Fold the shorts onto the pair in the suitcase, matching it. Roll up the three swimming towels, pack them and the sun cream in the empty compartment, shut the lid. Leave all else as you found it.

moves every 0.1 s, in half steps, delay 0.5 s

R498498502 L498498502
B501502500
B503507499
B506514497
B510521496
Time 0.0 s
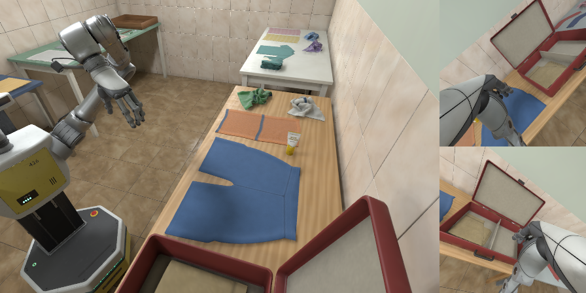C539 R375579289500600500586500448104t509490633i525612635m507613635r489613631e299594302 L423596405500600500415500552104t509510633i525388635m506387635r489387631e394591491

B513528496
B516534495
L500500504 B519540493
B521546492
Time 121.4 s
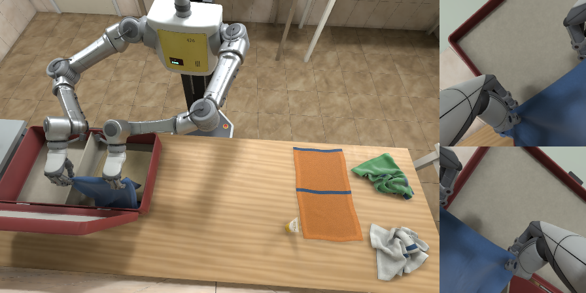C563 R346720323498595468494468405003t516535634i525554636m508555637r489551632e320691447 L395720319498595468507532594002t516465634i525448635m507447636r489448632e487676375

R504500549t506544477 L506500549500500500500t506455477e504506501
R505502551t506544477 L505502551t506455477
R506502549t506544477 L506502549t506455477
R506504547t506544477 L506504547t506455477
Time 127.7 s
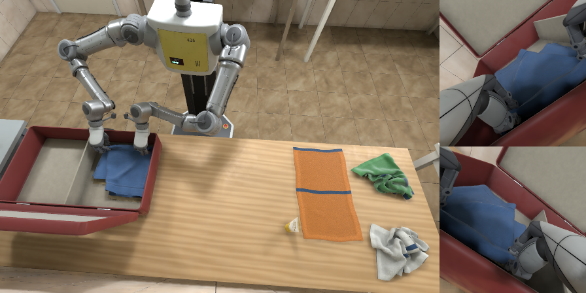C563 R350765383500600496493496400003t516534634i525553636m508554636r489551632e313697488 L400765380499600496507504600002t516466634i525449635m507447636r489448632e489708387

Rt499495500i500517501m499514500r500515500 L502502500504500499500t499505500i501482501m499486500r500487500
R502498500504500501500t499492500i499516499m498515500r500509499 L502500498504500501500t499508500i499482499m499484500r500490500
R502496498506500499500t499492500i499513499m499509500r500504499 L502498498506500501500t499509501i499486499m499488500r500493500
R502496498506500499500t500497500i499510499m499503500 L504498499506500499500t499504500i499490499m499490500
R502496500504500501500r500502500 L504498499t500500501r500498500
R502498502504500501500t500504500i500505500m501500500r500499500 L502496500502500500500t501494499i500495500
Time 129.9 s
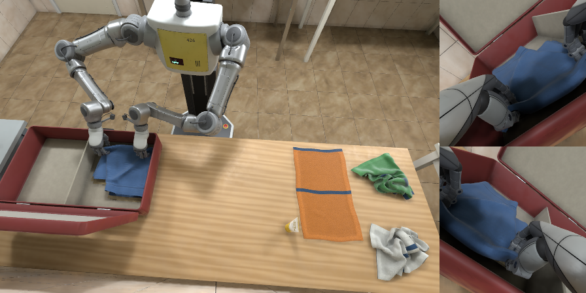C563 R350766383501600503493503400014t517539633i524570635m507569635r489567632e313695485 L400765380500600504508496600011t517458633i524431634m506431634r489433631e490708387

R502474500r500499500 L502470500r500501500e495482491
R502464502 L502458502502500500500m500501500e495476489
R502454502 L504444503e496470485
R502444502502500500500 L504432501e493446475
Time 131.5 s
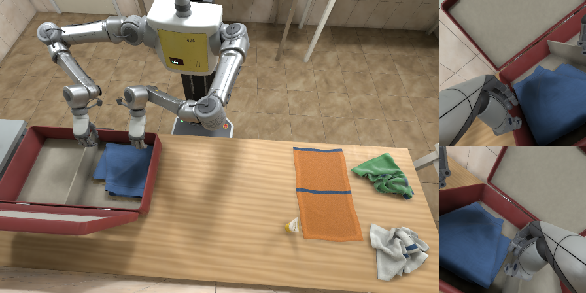C563 R349734380501600501492501400025t515530635i525572636m507572636r489572632e308672483 L408729375500600500507500600026t515470634i525428635m506428635r489428631e493668372

R484450486 L555462483e555470495
R487458488e501476492 L548470486
R489466491e501484490 L540478489
R493476493 L531484492
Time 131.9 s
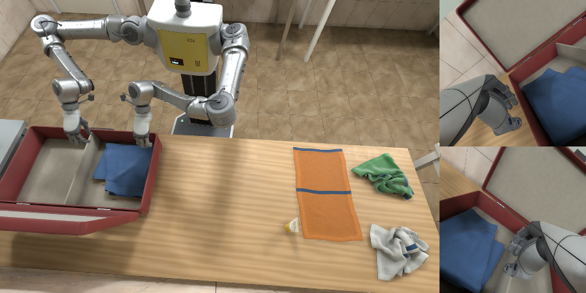C563 R346722378501600500493500400025t515530635i525572636m507572636r489572632e308663483 L418718372500600500507500600026t515470634i525428635m506428635r489428631e503660370

R496488497 L519492496
R500494500
hold
hold
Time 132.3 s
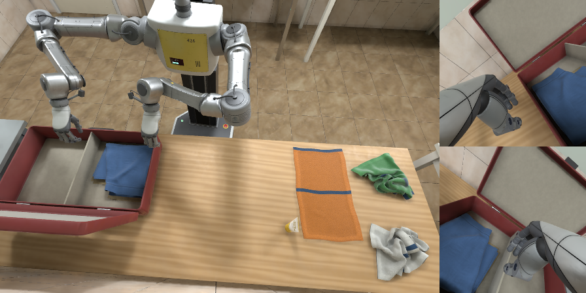C563 R343712374501600500493500400025t515530635i525572636m507572636r489572632e308657482 L429711368500600500507500600026t515470634i525428635m506428635r489428631e516654369

hold
B500502500
B500507500
B499513501
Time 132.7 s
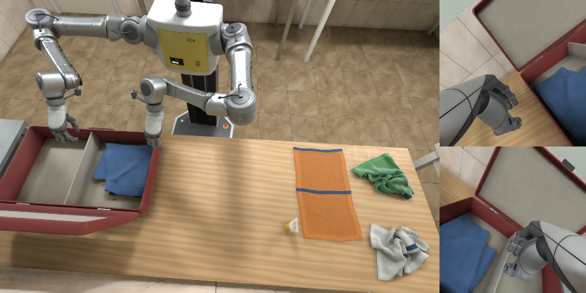C563 R342710373501600500493500400025t515530635i525572636m507572636r489572632e308656481 L432709367500600500507500600026t515470634i525428635m506428635r489428631e520653369

L508498501 B499519502
B499525502
B499531502
B499537502
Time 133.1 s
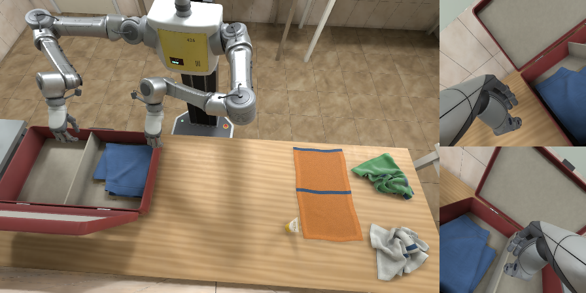C563 R342710373501600500492500400025t515530635i525572636m507572636r489572632e308656481 L432709367500600500507500600026t515470634i525428635m506428635r489428631e520653369

B498542503
B498546503
R504496503 B498551504
B498555504
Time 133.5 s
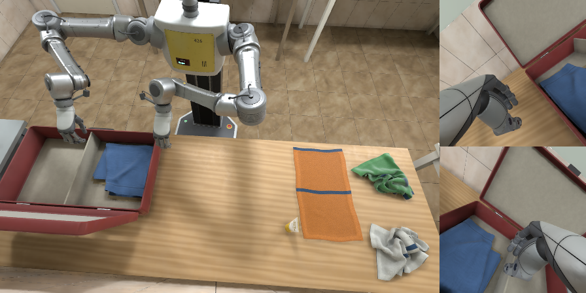C563 R352710372501600500493500400025t515530635i525572636m507572636r489572632e316656479 L442709365500600500506500600026t515470634i525428635m506428635r489428631e529653368

B497559504
B497563504
B497565505
B497567505
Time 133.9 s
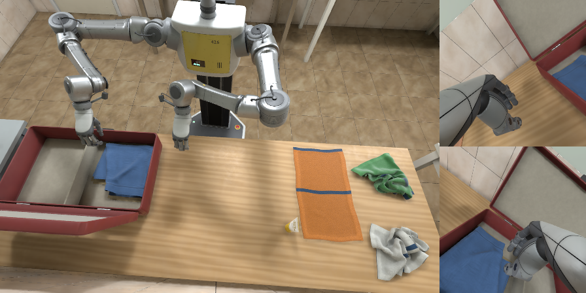C563 R372710368501600500494500400025t515530635i525572636m507572636r489572632e334656476 L463709363500600500505500600026t515470634i525428635m506428635r489428631e548653367

B497570505
B497571505
B497572505
B497572505
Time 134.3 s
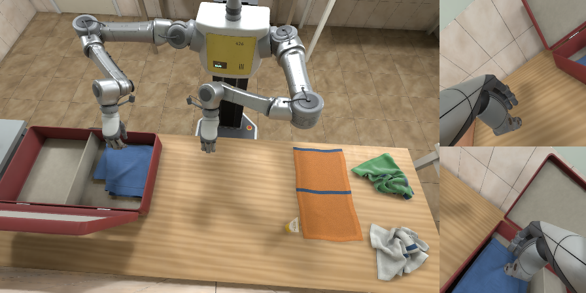C563 R401710364501600500495500400025t515530635i525572636m507572636r489572632e361656472 L491709360500600500504500600026t515470634i525428635m506428635r489428631e575653365

B497572505
B497571505
B497570505
B496568505
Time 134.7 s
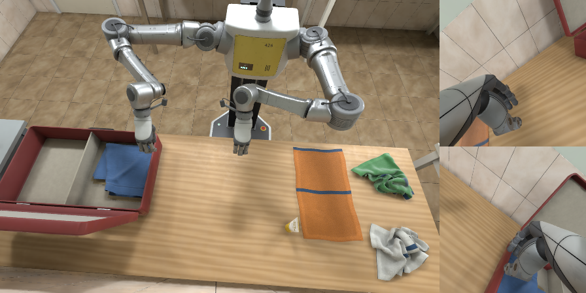C563 R434710360501600500497500400025t515530635i525572636m507572636r489572632e391656467 L524709357500600500503500600026t515470634i525428635m506428635r489428631e608653363

B497566505
B497563505
B497559504
B497556504
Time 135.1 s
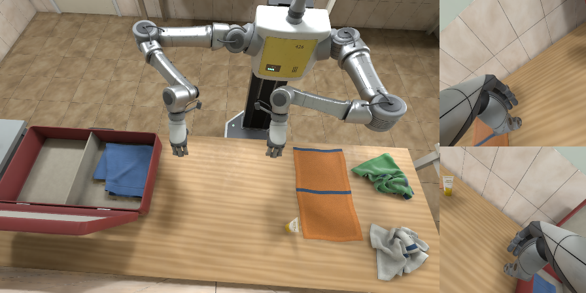C563 R467710356501600500498500400025t515530635i525572636m507572636r489572632e424656462 L558709355500600500501500600026t515470634i525428635m506428635r489428631e641653362

B498552504
B498548503
B499543503
B499538503
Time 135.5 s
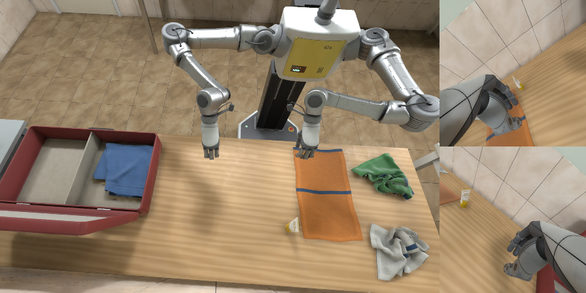C563 R498710353501600500500500400025t515530635i525572636m507572636r489572632e453656459 L589709353500600500500500600026t515470634i525428635m506428635r489428631e673653362

B499532502
B499527502
B499521502
B499515501
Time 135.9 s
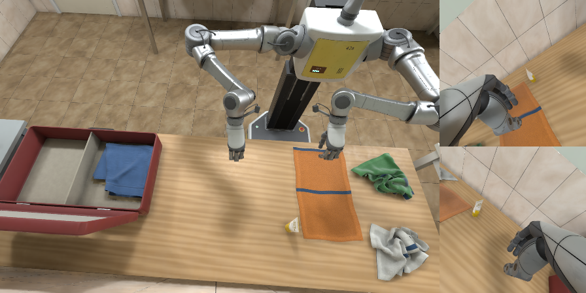C563 R522710351501600500501500400025t515530635i525572636m507572636r489572632e477656456 L613709352500600500499500600026t515470634i525428635m506428635r489428631e697653362

B499508500
hold
hold
hold
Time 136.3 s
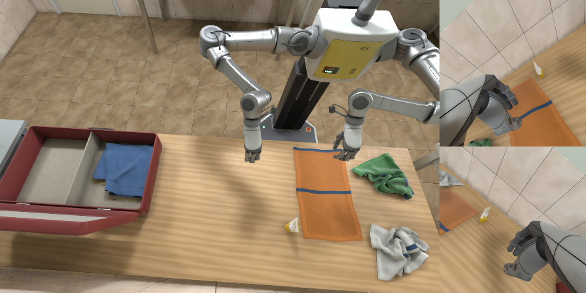C563 R537710350501600500502500400025t515530635i525572636m507572636r489572632e492656455 L627709352500600500498500600026t515470634i525428635m506428635r489428631e713653361

hold
hold
hold
hold
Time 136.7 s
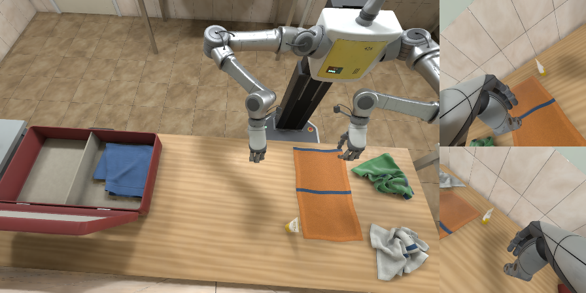C563 R540710350501600500502500400025t515530635i525572636m507572636r489572632e496656454 L630709352500600500498500600026t515470634i525428635m506428635r489428631e718653362

hold
R502498502
R502492502 L502494502
R504482503e501490496 L504482503e498484500
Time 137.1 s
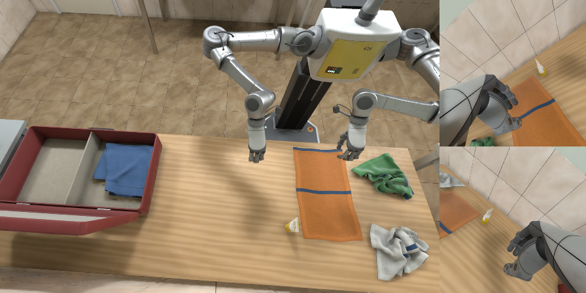C563 R540710350501600500502500400025t515530635i525572636m507572636r489572632e496656454 L630709352500600500498500600026t515470634i525428635m506428635r489428631e718653362

R504468503e501474496 L504468503e500472498
R502454502e501464496 L504456503e500462498
R501446504e501460496 L502448502e498454500
R502446502e501458496 L502446502e498452500
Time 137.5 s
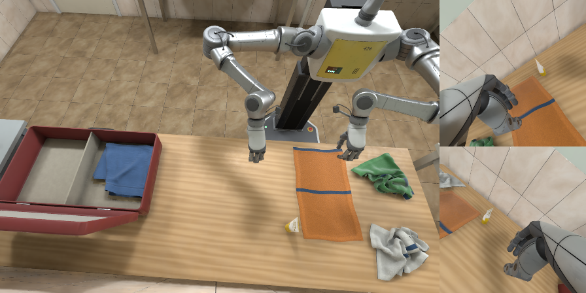C563 R540710350501600500502500400025t515530635i525572636m507572636r489572632e496656454 L630709352500600500498500600026t515470634i525428635m506428635r489428631e718653362

R502450502e501460494 L502450502e500454500
R502454502e501464496 L502456502e498458500
R504460503e501468496 L504462503e498464500
R504462503e501470496 L504462503e500466498
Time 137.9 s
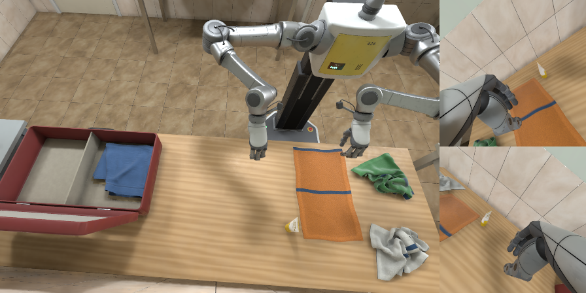C563 R540702350501600500502500400025t515530635i525572636m507572636r489572632e496649454 L630701352500600500498500600026t515470634i525428635m506428635r489428631e718647362

R502458502e501466496 L502458502e500462498
R502458502e501466496 L502458502e498460498
R502454502e501464496 L502456502e500458498
R502456502e501464496 L502458502e500462498
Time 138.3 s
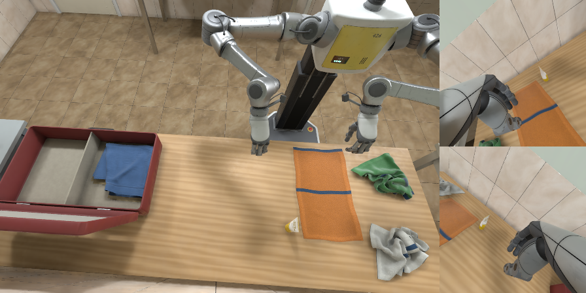C563 R540691350501600500502500400025t515530635i525572636m507572636r489572632e496639454 L630691352500600500498500600026t515470634i525428635m506428635r489428631e718636362

R502468502e501470496 L504468503e498470498
R504482503e499484494 L504482503e498480500
hold
hold
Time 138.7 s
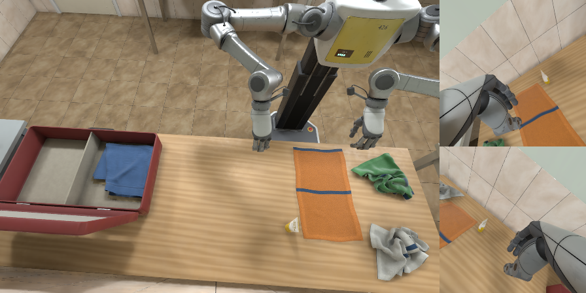C563 R540683350501600500502500400025t515530635i525572636m507572636r489572632e496631454 L630682352500600500498500600026t515470634i525428635m506428635r489428631e718627362

hold
hold
hold
R513502506t500498500i500502500m500502500r500502500 L509504505t499503500i500497500m500497500r500497500
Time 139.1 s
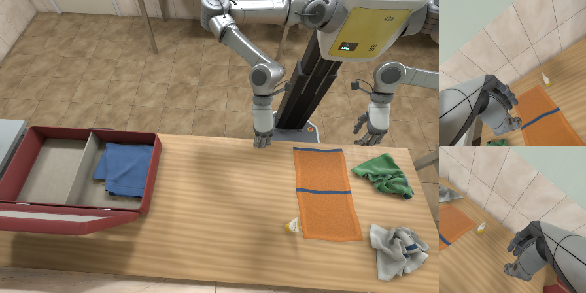C563 R540677350501600500502500400025t515530635i525572636m507572636r489572632e496623454 L630677352500600500498500600026t515470634i525428635m506428635r489428631e718620362

R525510509t499494500i500505500m500505500r500506500 L519514509t499507500i500494500m500493500r500493500
R541520513500502500500t499491500i500508500m500509500r500509500 L527524512500502500500t498509500i500491500m500491500r500491500
R550526517t499492500i500508500r500508500 L534532515
R564536520500502500500 L542544518500502500500
R572542523500502500500 L546550522500504500500
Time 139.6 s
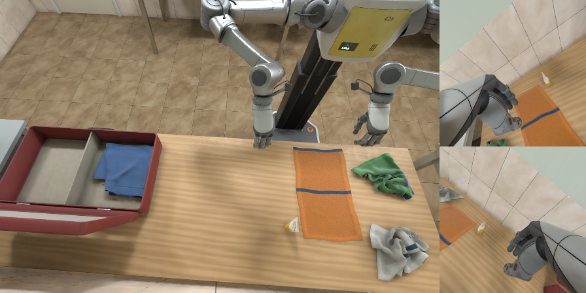C563 R540677350501600500502500400025t515530635i525572636m507572636r489572632e496623454 L630677352500600500498500600026t515470634i525428635m506428635r489428631e718620362

R574548524500502502500 L547556524500504500500
R571548525500502502500 L546556522500502500500e541534509
R571550525500502500500 L542556522500502500500
R569552525500504500500 L540556521500504500500
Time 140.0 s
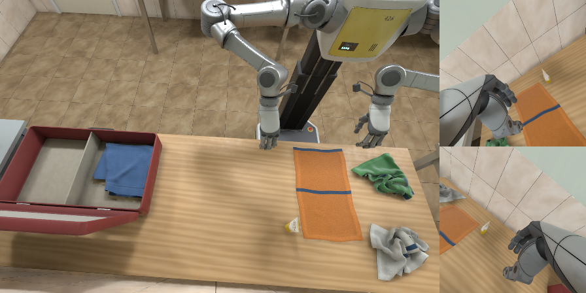C563 R547682352501600500501500400041t514522635i525579636m507580636r489580632e496629452 L635682354500600500499500600042t514478634i525420635m507420635r489419631e722624362

R567554525 L538558521
R565556525502502500500 L538560521500504500500
R563556524502502500500 L533560523e528540516
R561558526500502500500 L529560522500502500500e524538515
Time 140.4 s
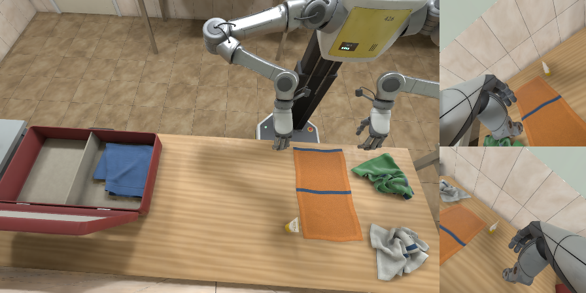C563 R563692357500600500499500400044t514521635i525582636m507581636r489582632e498644445 L645694358500600500501500600045t514479634i525419635m507419635r489418631e731632364

R559560526500502500500 L527560522500504500500e522538517
R557560526500504500500 L523560521e522540517
R557558526 L521560521e516542516
R555560525500502500500 L519562523500502500500e514544518
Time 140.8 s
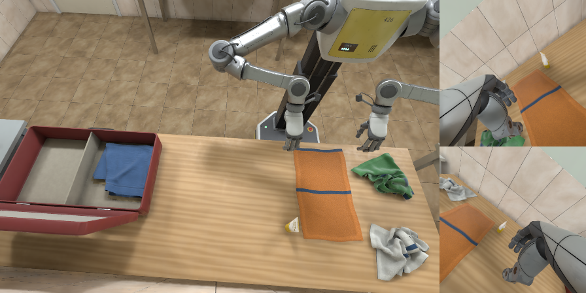C563 R575703361500600499497499400044t514521635i525582636m507581636r489582632e505663438 L652706362500600500503500600045t514479634i525419635m507419635r489418631e739642367

R555562527 L515564524e510544517
R555564529 L515564526e508546519
R556566532 L514566528e506546519
R556568532 L512566528e503546521
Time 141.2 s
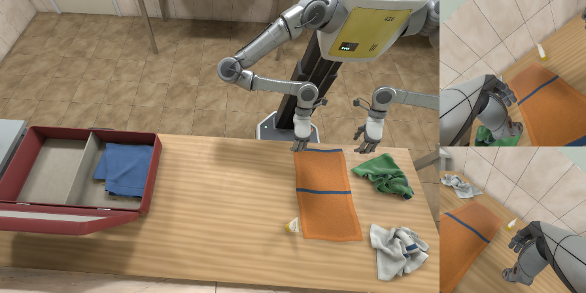C563 R590718367500600500494500400044t514521635i525582636m507581636r489582632e514679436 L658721367500600500506500600045t514479634i525419635m507419635r489418631e744651371

R550570531 L511566524e501544520
R545572528498500500500e538538515 L510568519e499540520
R532576520e530530518 L504568513e495538520
R521576513e522522519 L501566506498500502500e494536517
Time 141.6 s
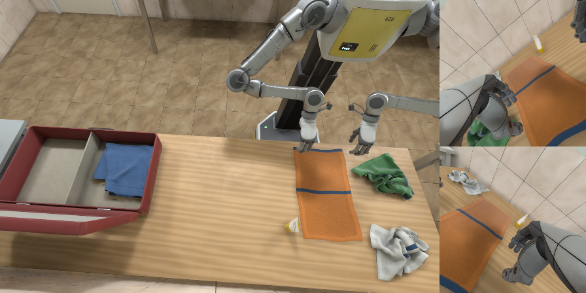C563 R602732373500600500493500400044t514521635i525582636m507581636r489582632e524693436 L662736371501600500507500600045t514479634i525419635m507419635r489418631e746661375

R509568507500500500500e514516516 L502558502e494530515
R501556504e509510511 L502548502e494524511
R498544502 L500536502
R500532502 L500524502
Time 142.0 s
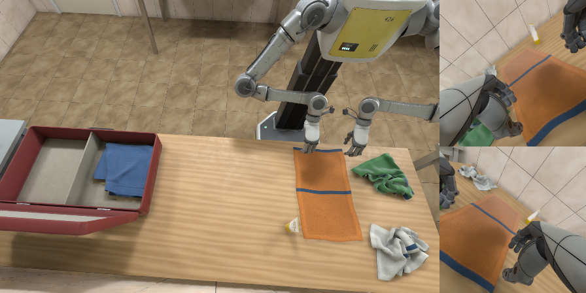C563 R613748379500600499493499400044t514521635i525582636m507581636r489582632e534704440 L664751376501600500507500600045t514479634i525419635m507419635r489418631e746671379

R500516502 L500512502
hold
L502498502
hold
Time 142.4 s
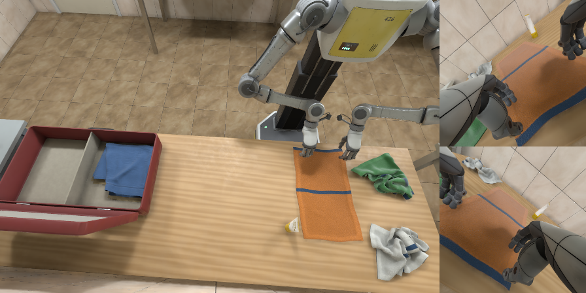C563 R616763381499600499493499400044t514521635i525582636m507581636r489582632e538708443 L665764377500600499507501600045t514479634i525419635m507419635r489418631e744678383

hold
R502498502
R502500502 L500500502
R500502502 L499504504
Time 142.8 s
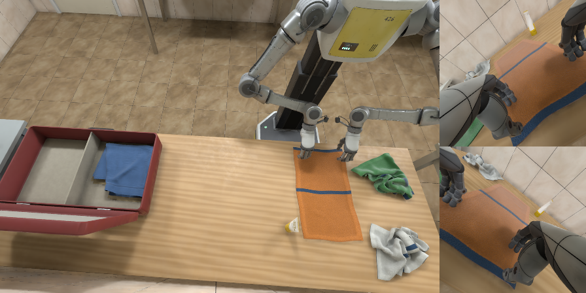C563 R616768381500600499493499400044t514521635i525582636m507581636r489582632e538709445 L665768377500600499507501600045t514479634i525419635m507419635r489418631e744680384

R499506504 L499508504
R499512506 L499510504
R499514506 L499512506
R499514506 L499514506
R499512504 L499512504
R499508504 L499510504e494500497
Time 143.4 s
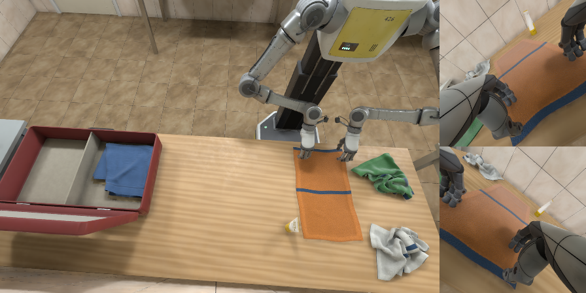C563 R616769381500600499493499400044t514521635i525582636m507581636r489582632e538709445 L665769377500600499507501600045t514480634i525419635m507419635r489418631e744681384

R499506504 Le494498497
hold
hold
R500500502i499499500 Lt500501500
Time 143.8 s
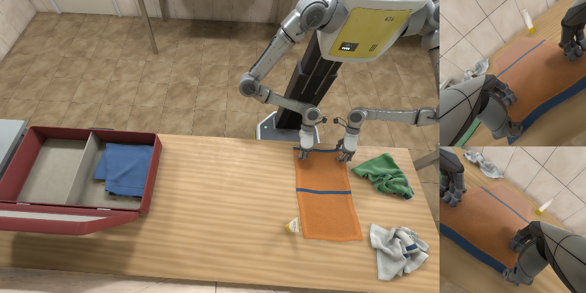C563 R616772382500600499493499400044t514521635i525582636m507581636r489582632e539709446 L664772378500600499507501600045t514479634i525419635m507419635r489418631e743683385

hold
Rt501506500i500496500m500496500r500496500 L500500502t501496500i500503500m500504500r500504500
Ri500494500m500495500r500494500 L500502502t501495500i500505500m500505500r500505500
Rt501506500m500495500 Lm500505500r500505500
Rt501505500i500494500m500495500r500494500 Lt501496500i500505500m500505500r500505500
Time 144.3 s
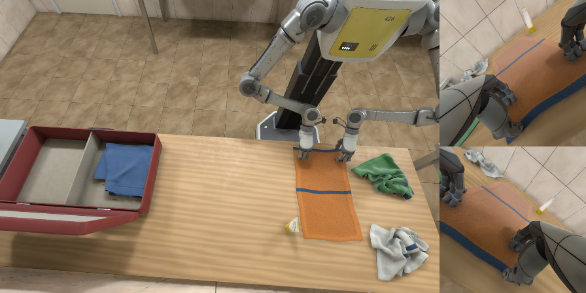C563 R616773382500600499493499400045t514521635i525582636m507581636r489582632e539710447 L664773378500600499507501600045t514479634i525419635m506419635r489418631e742683385

Rt501505500i500494500m500495500r500494500 Lt501496500i500505500m500505500r500505500
Rt501505500i500494500m500495500r500494500 Li500505500m500505500r500505500
Rt501505500i500493500m500495500r500494500 Lt501496500i500505500m500505500r500505500
Rt501505500i500493500m500495500r500494500 Lt501496500i500505500m500505500r500505500
Rt501505500i500493500m500495500r500494500 Lt501495500i500505500m500505500r500505500
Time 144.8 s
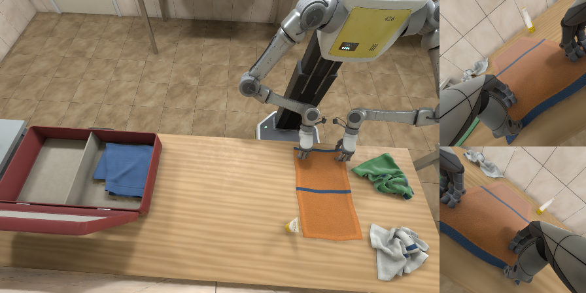C563 R616773382500600499493499400034t515526635i525577636m507576635r489576632e539710447 L664773378500600499507501600037t514476634i525423635m506423635r489423631e742683385

Rt501505500i500492499m500495500r500494500 Lt501495500i500506500m500505500r500505500
Rt501505500i500492499m500495500r500494500 Lt501495500i500506500m500506500r500505500
R500502502t501505500i500492499m500495500r500494500 Lt501495500i500506500m500506500r500505500
Rt501505500i500494500m500495500r500494500 Lt501495500i500506500m500506500r500505500
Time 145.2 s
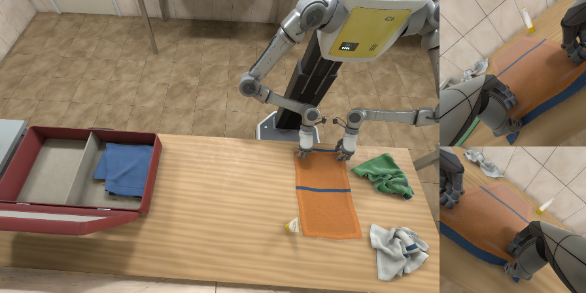C563 R616773382500600499493499400022t515532635i525570636m507570635r489569632e539710447 L664773378500600499507501600028t515473634i525428636m507429635r489430631e742683385

Rt501506500i499494500m500494500r500494499 Lt501495500i500506500m500506500r500505500
Rt501507499i499493499m500494499r500494499 Lt501494500i500507500m500506500r500505500
Rt501505499i499492498m500493499r500495500 Lt501494499i500507499m500507499r500505500
Rt501503499i500495499m500495499 Lt501493500i500508499m500507499r500506500
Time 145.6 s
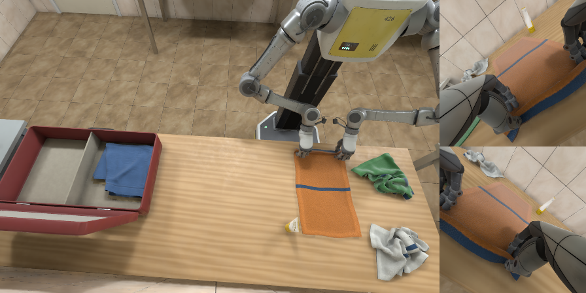C563 R616773382500600499493499400009t516538635i525562636m507564636r489561632e539710447 L664773378500600499507501600017t516468634i525435636m507435636r489436631e742683385

Rt503521493i497488496m499493497 Lt501495499i500504499m500503499r500506500
Rt505537484i495480491m499489494 Lt502479493i497512495m499506496
Rt507548474i493474487m498486492 Lt505463484i494521491m499512494
Rt507547474i494474486m499486492 Lt507454475i493526487m499515492
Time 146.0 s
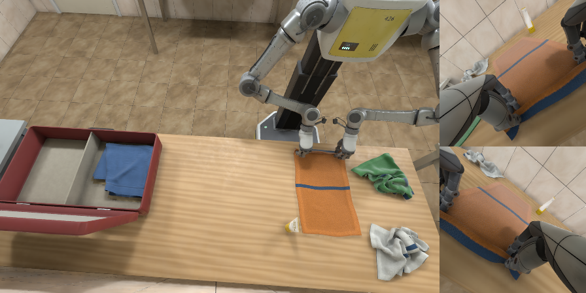C563 R615773382500600499493499400004t516539636i525558637m507561636r489554631e539709447 L664773378500600499507501600008t516465635i525441637m507440637r489442632e742683385

Rt507546474 Lt506455476
Rt506545474 Lt506455476
Rt506544475 Lt506455476
Rt506544475 Lt506455476i493524487
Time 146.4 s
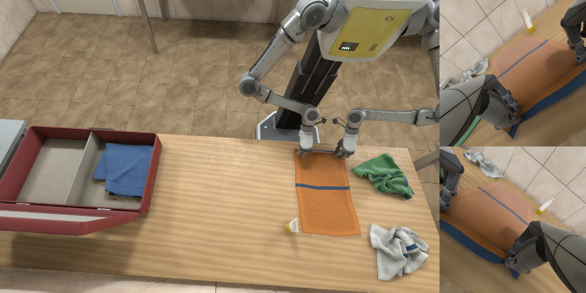C563 R616773382500600499493499400001t517541635i525556636m507559636r489552632e539709447 L664773378500600499507501600002t516462635i525445636m507444635r489449632e742683385

Rt506544475 Lt506455476
Rt506544475 Lt506455476i493525487m498515492
Rt506544475 Lt506456476
Rt506544475 Lt506456476
Rt506544475 Lt506455476
Rt506544475 Lt506455476
Rt506544475 Lt506455476
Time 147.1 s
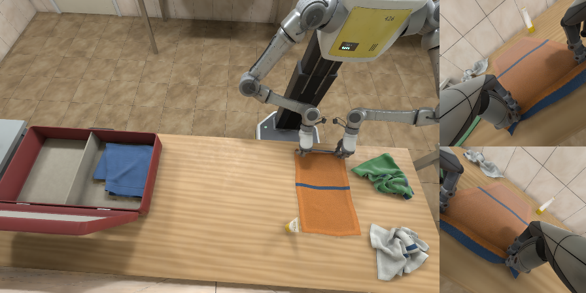C563 R615773382500600499493499400000t517543635i526556636m508558635r489552632e539709447 L664773378500600499507501600000t517461635i525446636m507444636r489449632e742683385

Rt506544475 Lt506455476
Rt506544475 Lt506455476
Rt506544475 Lt506455476
Rt506544475 Lt506455476
Rt506544475 Lt506455476
Rt506544475 Lt506455476
Rt506544475 Lt506455476
Rt506544475 Lt506455476
Rt506544475 Lt506455476
Rt506544475 Lt506455476
Rt506544475 Lt506455476
Rt506544475 Lt506455476
Rt506544475 Lt506455476
R500502502502500500500t506544475 L502500500504500501500t506455476
R500500500508500499500t506544475 L500498500508500499500t506455476
R500496498514500498500t506544475 L500494498512500498500t506455476
R500492498518500498500t506544475e496488467 L501490496518500498500t506455476
R501488496524500499500t506544475 L501488496524500499500t506455476
R501484492531500498500t506544475 L501484494531500498500t506455476e500454472
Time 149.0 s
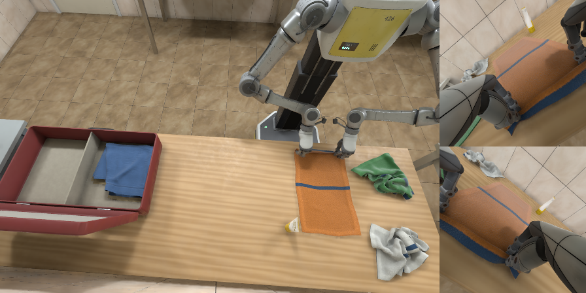C563 R615773382500600499493499400000t517543635i526556636m508558635r489552632e539709447 L664773378500600499507501600000t517461635i525447636m509444636r489449632e742683385

R501482490533500496500t506544475 L501484492533500496500t506455476e496450469
R499486490534500498500t506544475 L499486490535500496500t506455476e494450471
R499488492534498498500t506544475 L499488490534500498500t506455476e489452472
R499490490535500496500t506544475 L499490490534500498500t506455475
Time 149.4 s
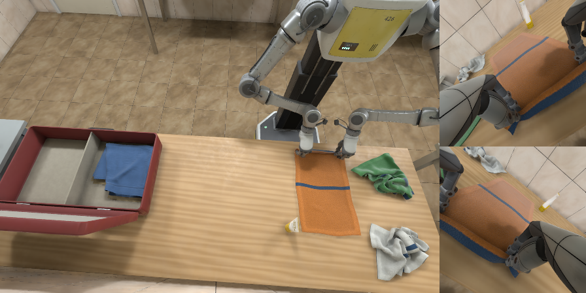C563 R615772382501600508493509401000t517543635i526556636m508558635r489552632e538708443 L664772378501600509507491599000t517461635i525447635m509444636r489449632e743680383

R500494488535500496500t506544475 L500492488535500496500t506455475
R500494486534500498500t506544475i493474487 L500494486535500496500t506455475
R498494484534500498500t506544475 L500496482535500496500t506455475
R500496482534500498500t506544475 L498496482535500496500t506455475
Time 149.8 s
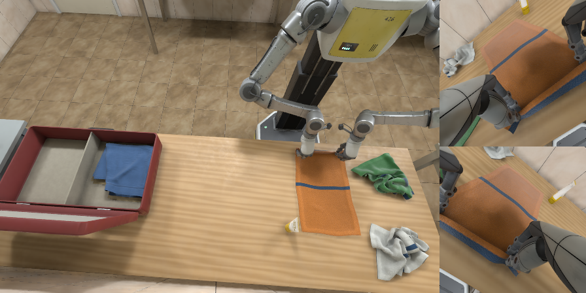C563 R615769381502595532493532406000t517543635i526556636m508558635r489552632e539704433 L664769377503595533506467594000t517461635i525447635m509444636r489449632e742670377

R498498482534500498500t506544475m498488494 L498498482533500498500t506455475
R498500484535500496500t506544475 L500500484533500498500t506455476e457492486
R500502486533500496500t506544475 L500502486535500496500t506456476
R500506486533500498500t506544475 L498506488535500496500t506456476
